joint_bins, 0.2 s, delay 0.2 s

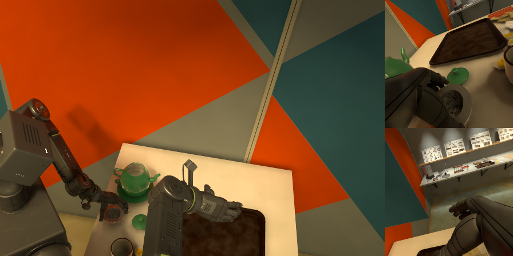R joints -19 129 43 127 -109 69 -23, 516 -225 1241, 69 40 -60, 43 -90 -10, 81, tips 13 -10 103, 18 89 104, 3 90 105, -11 90 102, -24 88 86. L joints 61 61 -117 124 -11 -42 111, 370 152 764, 2 -29 -96, -98 18 -7, 81, tips 13 10 103, 18 -89 104, 3 -90 106, -11 -90 102, -23 -86 87. Torso joints 724. Base. Camera 23 -654 2092, 46 56 -69, 83 -55 11

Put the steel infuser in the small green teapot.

128 128 128 128 128 128 128 255 128 128 128 128 128 128 128 128 128 128 128 128 128 128 128 128 128 128 128 128 128 128 238 128 125 128 128 130 128 128 129 128 128 131 128 128 130 129 128 128 128 128
